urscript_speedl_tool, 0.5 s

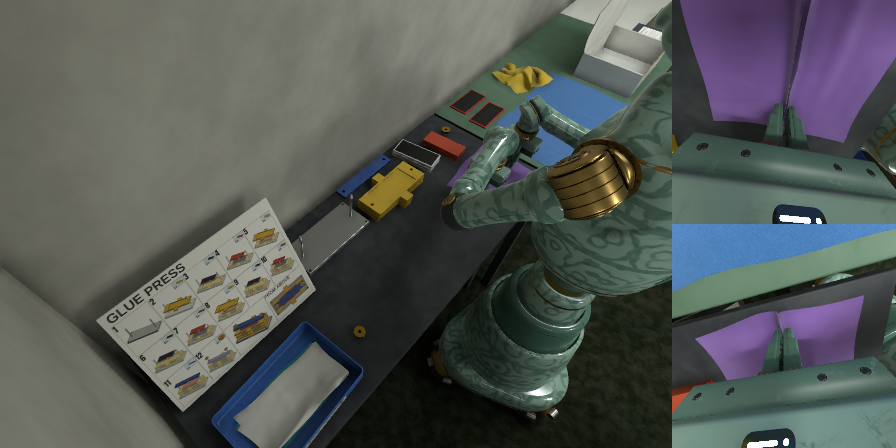R 585 979 995, 0 100 0, 71 0 -70, 2. L 453 978 865, -1 100 0, 71 1 -70, 6. Base. Camera 992, 0 80 60, 100 0 0

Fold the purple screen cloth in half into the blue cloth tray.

speedl(in_tool([0.000, -0.003, -0.028, 0.03, 0.00, 0.02]), a=5) # right
rq_move(251) # right
speedl(in_tool([0.000, -0.002, -0.028, -0.01, -0.01, 0.02]), a=5) # left
rq_move(248) # left
set_base([0.000, 0.000, 0.000])
